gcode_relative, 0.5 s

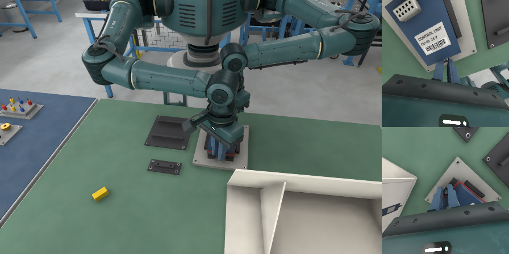R 478 -8 892, 1 0 -100, -81 -59 -1, 12. L 347 38 892, -1 0 -100, -81 -59 1, 10. Base. Camera 910 -93 1400, -73 2 -68, 6 100 -3

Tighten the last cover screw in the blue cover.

T1 G91 G1 X2.5 Y5.2 Z0.0 A-0.4 B0.4 C52.1 S12.8
T2 G91 G1 X-3.2 Y-5.1 Z0.9 A0.3 B0.0 C52.1 S12.7
